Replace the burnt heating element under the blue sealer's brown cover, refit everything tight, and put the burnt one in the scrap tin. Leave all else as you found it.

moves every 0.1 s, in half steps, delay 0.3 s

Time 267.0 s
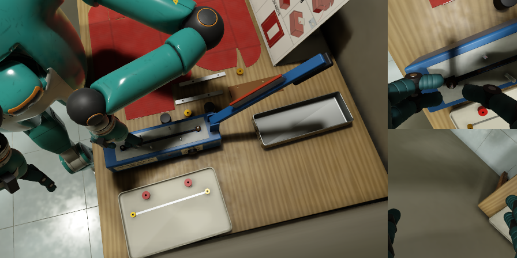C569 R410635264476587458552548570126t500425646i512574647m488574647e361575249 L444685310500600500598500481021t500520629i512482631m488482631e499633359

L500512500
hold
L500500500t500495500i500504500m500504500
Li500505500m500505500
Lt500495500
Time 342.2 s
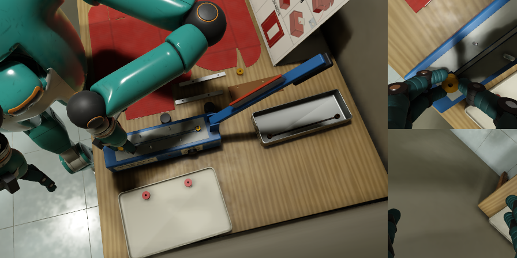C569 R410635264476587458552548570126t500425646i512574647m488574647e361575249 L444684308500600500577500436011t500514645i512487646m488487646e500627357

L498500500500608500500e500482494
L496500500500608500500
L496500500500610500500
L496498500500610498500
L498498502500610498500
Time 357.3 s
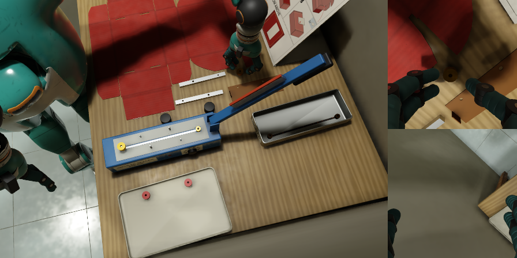C569 R410635264476587458552548570126t500425646i512574647m488574647e361575249 L527700375500600499584500446030t500524645i512476646m488477647e494596424

Lt500503501
hold
Lt500497500i500503500m500504500
Lt500496500i500505500
Lt500496500m500505500
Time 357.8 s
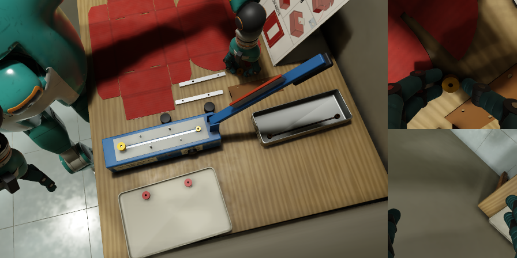C569 R410635264476587458552548570126t500425646i512574647m488574647e361575249 L527704375500600499584500446025t500521645i512479646m488479646e495598423

Lt500496500i500505500m500505500
Lt500496500i500505500m500505500
Lt500496500i500505500m500505500
Lt500501500i500505500m500500499
Lt500496498i500503498m500503498
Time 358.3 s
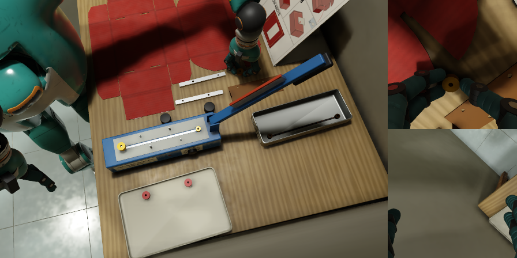C569 R410635264476587458552548570126t500425646i512574647m488574647e361575249 L527704375500600499584500446015t500517645i512485647m488485647e495598423

Lt500490496i500506497m500507497
Lt500487495i500507497m500509497
Lt500491497i500505498m500507498
hold
hold
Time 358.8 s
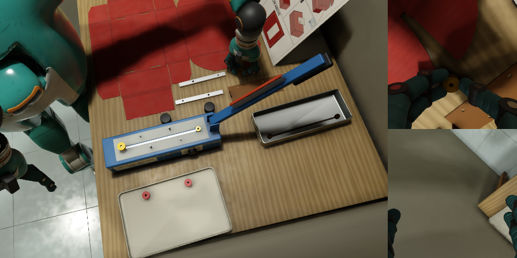C569 R410635264476587458552548570126t500425646i512574647m488574647e361575249 L527704375500600499584500446011t500515645i512487646m488487646e495598423

L500482500i500506498
L500462500
L500440502
L496424500t500491496m500508497
L492408494i500507497
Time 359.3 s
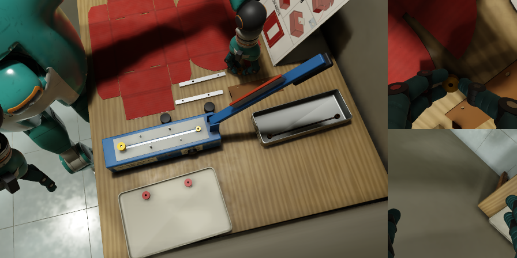C569 R410635264476587458552548570126t500425646i512574647m488574647e361575249 L527701375500600499584500446011t500515645i512487646m488486646e494597424

L481406485
L456432468m500509497
L431464449t500490496i500508497
L419486438502500500500
L417496434
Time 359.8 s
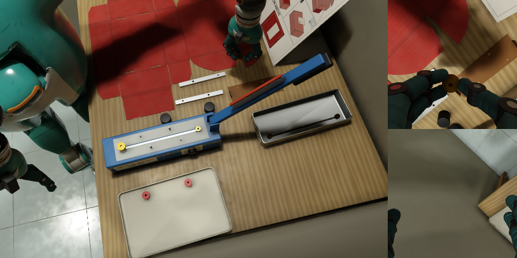C569 R410635264476587458552548570126t500425646i512574647m488574647e361575249 L524679373500600499584499446011t500515644i512487646m488486646e488584427

L417500436
L415502436
L419502432e538550464
L428500425t500489495m500510496e544558450
L454500416
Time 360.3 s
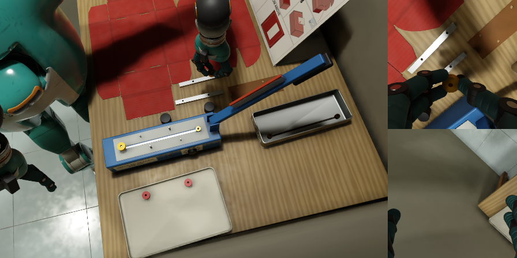C569 R410635264476587458552548570126t500425646i512574647m488574647e361575249 L502676357500600500584500446011t500515644i512487646m488487646e490587425

L482504411i500509497
L506498414
L516498423
L517500439
L516500451
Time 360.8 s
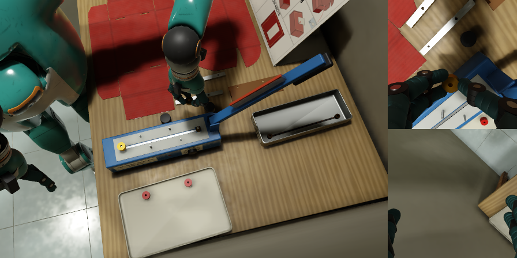C569 R410635264476587458552548570126t500425646i512574647m488574647e361575249 L490677333500600500584500446011t500514644i512487646m488487646e503606405

L512500463
L507500474
L503500488
L502500496
hold
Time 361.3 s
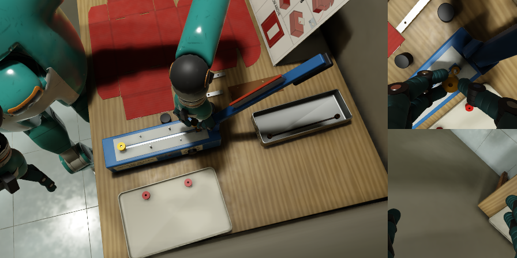C569 R410635264476587458552548570126t500425646i512574647m488574647e361575249 L493677321500600500584500446011t500514644i512487646m488487646e505612395

hold
L500502502
L502506504
L504508504
L504510506
L504510506498500500500
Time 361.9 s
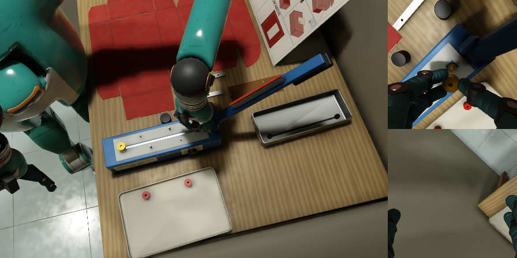C569 R410635264476587458552548570126t500425646i512574647m488574647e361575249 L493677320500600500584500446011t500514644i512487646m488487646e505613394

L504510504
L504510502
L502512502
L500512500
L500510500
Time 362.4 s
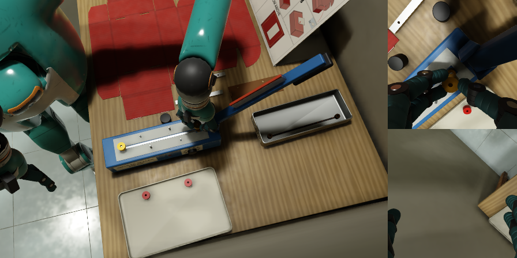C569 R410635264476587458552548570126t500425646i512574647m488574647e361575249 L494679321500600499584499446011t500514644i512487646m488487646e505614395

L500510500
L500512500
L500514500
L500512500
L500500500
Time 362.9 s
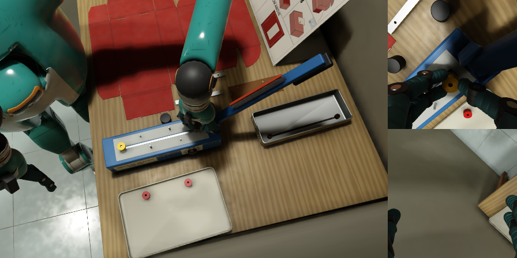C569 R410635264476587458552548570126t500425646i512574647m488574647e361575249 L495683321500600499584500445011t500514644i512487646m488487646e505615395

hold
hold
hold
hold
hold
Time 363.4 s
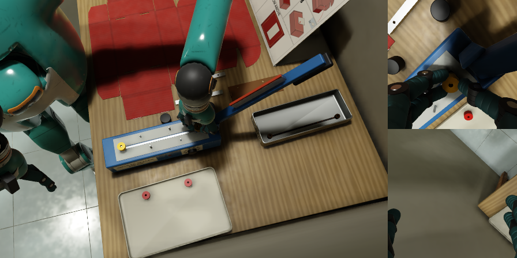C569 R410635264476587458552548570126t500425646i512574647m488574647e361575249 L494683321500600499584500445011t500515644i512488646m488487646e505616395

L500500498500544500500
L498500498500586498500t500490497i500508497
L498500498500602498500
L498500498500604498500t500491497i500507497m500508497
L498502498500604498500
L498502498502598500500t500493497i500505498m500506498
L498500500502564500500t500498499i500502499m500502499
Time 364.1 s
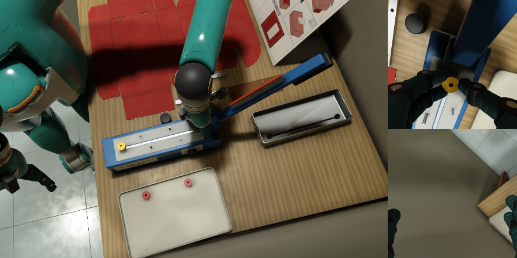C569 R410635264476587458552548570126t500425646i512574647m488574647e361575249 L494683321500600499529499404011t500515645i512487646m488487646e505615395

L498502500500520500500t500501500i500499500m500499500
L500500500498464500500t500502500i500498500m500498500
L500500500498418500500t500503500i500497500m500497500
L502500500500398502500i500498500e500496500
L502500500500396502500
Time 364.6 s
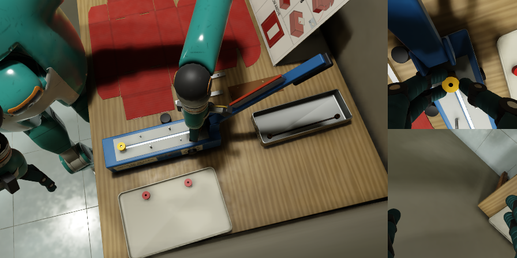C569 R410635264476587458552548570126t500425646i512574647m488574647e361575249 L494683321500600499494499400014t500517645i512485646m488485646e505616395

L502498500500396500500i500499500
L502500502500402500500t500497500i500503500m500503500
L502500502500438500500t500496501i500504501m500504501
L500500500500482500500i500504500
L500500500500536500500t500499499i500501499m500501499
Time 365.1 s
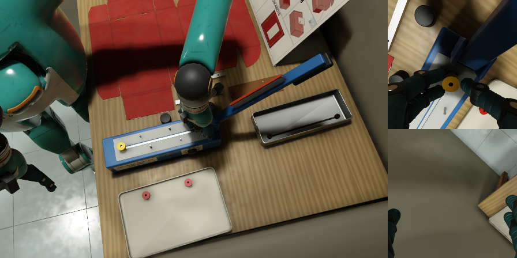C569 R410635264476587458552548570126t500425646i512574647m488574647e361575249 L494683321500600500571499430018t500519645i512483646m488483646e505615395

L498502498500580500500t500495497i500503498m500504498
L498502498500602500500t500491496i500507497m500506497
L498500498500606500500t500491496
L498498500500604498500t500491497i500508498m500506498
L498498500500598498500t500493498i500506499m500505499
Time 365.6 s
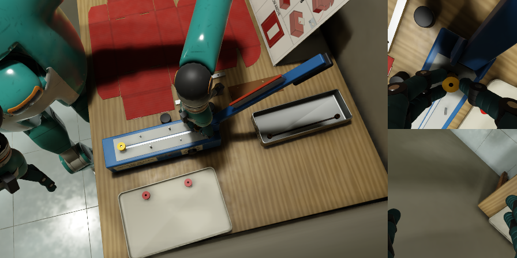C569 R410635264476587458552548570126t500425646i512574647m488574647e361575249 L494683321500600499556499417013t500516645i512486646m488486646e505616395

L498500500500564498500t500498499i500502499m500502499
L500500500500520500500t500501500i500499500m500499500
L500500500500462502500t500502500i500498500m500498500e500494498
L502500500500418502500t500502500i500498500m500498500
L502500500500398500500
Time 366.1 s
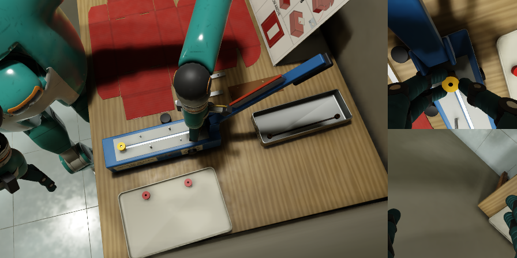C569 R410635264476587458552548570126t500425646i512574647m488574647e361575249 L494683321501600499482499402013t500516645i512486646m488486646e505616395

L502500500500396500500
L502500502500396502500
L502500502498402502500t500497500i500504500m500503500
L500500502500436500500t500496500m500504500
L500500500500482500500i500501500
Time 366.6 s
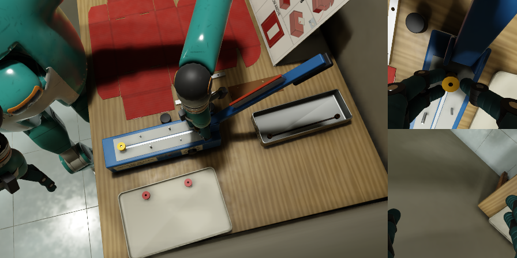C569 R410635264476587458552548570126t500425646i512574647m488574647e361575249 L494683321500600500565500424017t500518645i512483646m488484646e505616395

L500500498500538500500t500498499i500501499m500502499
L498500498500582500500t500494497i500505498m500504498
L498500498500600498500t500491496i500508497m500507497
L498500498500604498500e502492496
L498500500502606498500t500491497i500508497
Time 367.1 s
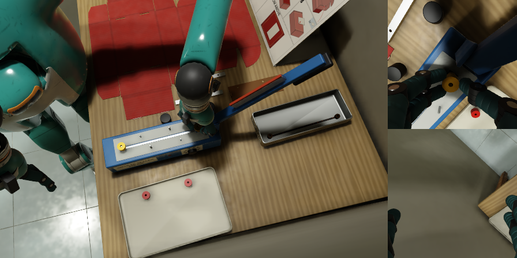C569 R410635264476587458552548570126t500425646i512574647m488574647e361575249 L494683321500600499570500429014t500516645i512485646m488486646e505616395

L498500500502598498500t500494498i500506498m500505499
L498500500500564500500t500498500i500502500m500501500
L500500500500518500500t500501500i500499500m500499500
L500500500500462500500t500502500i500498500m500498500
L502500500500418500500t500502500i500498500m500498500
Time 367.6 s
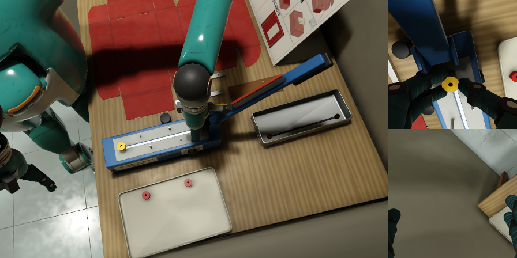C569 R410635264476587458552548570126t500425646i512574647m488574647e361575249 L494683321500600500483500401012t500515645i512486646m488486646e505615394

L502500500498400502500
L502500500498396502500
L502500502500396502500t500500499
L502500502500402500500t500497500i500504500m500503500e500496500
L500500500500438500500i500505500m500504500
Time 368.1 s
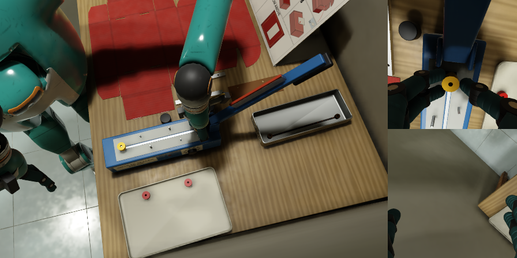C569 R410635264476587458552548570126t500425646i512574647m488574647e361575249 L494683321500600499549499413017t500518645i512483647m488484646e505616395

L500500500500482500500t500502501i500502500
L500500500500536500500t500498499i500502499m500502499
L500500498500580500500t500494497i500504498m500504498
L500500498500600498500t500493497i500505498
L498500498500606498500t500494498i500505498
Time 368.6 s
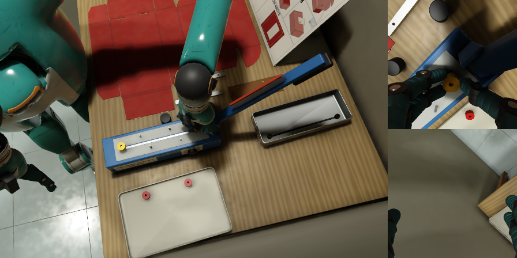C569 R410635264476587458552548570126t500425646i512574647m488574647e361575249 L494683321500600500576500435015t500518645i512485647m488486647e505616395

L498500500500604498500m500503499
L498500500502598500500
L498500500502564500500t500499500i500501500m500501500
L500500500500518500500t500501500i500499500m500499500
L500500500498462500500t500502500i500498500m500498500
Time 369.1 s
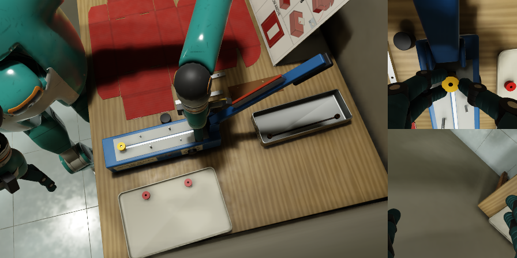C569 R410635264476587458552548570126t500425646i512574647m488574647e361575249 L494683321500600499501499400012t500515644i512486646m488486646e505616395

L502500500498418500500i500498500m500498500
L502500500500400502500e500496500
L502500500500396502500
L502500502500396500500
L502502502500402500500t500498501i500504500m500503500
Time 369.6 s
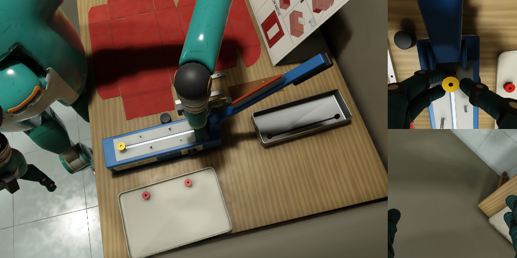C569 R410635264476587458552548570126t500425646i512574647m488574647e361575249 L494683321500600499531499405017t500518645i512483647m488484646e505615395

L500500500500436502500t500497501i500505500m500504501
L500500500500474500500i500502500m500501501
L500500500t500498499i500502499m500502499
L500500500500500500500t500494497i500505498m500505497
Lt500490495i500508496m500508496
